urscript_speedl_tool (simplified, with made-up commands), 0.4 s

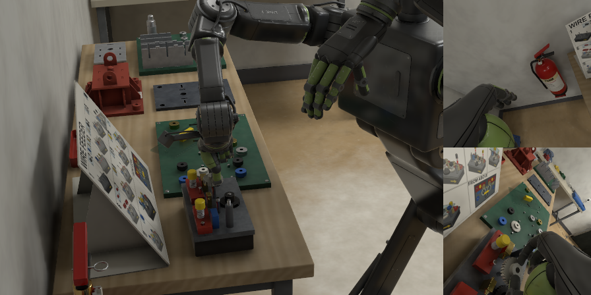R -46 798 1343, 13 99 2, -20 1 98, 7, tips 18 31 107, 18 62 108, 7 45 62, -10 43 56, -22 41 51. L 169 488 1066, 0 100 0, 85 0 53, 96, tips 15 12 123, 21 -106 124, 4 -106 125, -13 -107 122, -28 -104 102. Base. Camera 1766, -2 47 88, 100 4 0

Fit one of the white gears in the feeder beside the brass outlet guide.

right: speedl(in_tool([0.003, 0.002, 0.028, -0.01, -0.01, 0.00]), a=5)
right: rq_move(255)
right: set_thumb([0.000, 0.000, 0.000])
right: set_index([0.000, 0.000, 0.000])
right: set_middle([0.000, 0.000, 0.000])
right: set_ring([0.000, 0.000, 0.000])
right: set_little([0.000, 0.000, 0.000])
left: speedl(in_tool([0.000, 0.000, 0.000, 0.00, 0.00, 0.00]), a=5)
left: rq_move(0)
left: set_thumb([0.000, 0.000, 0.000])
left: set_index([0.000, 0.000, 0.000])
left: set_middle([0.000, 0.000, 0.000])
left: set_ring([0.000, 0.000, 0.000])
left: set_little([0.000, 0.000, 0.000])
set_base([0.000, 0.000, 0.000])
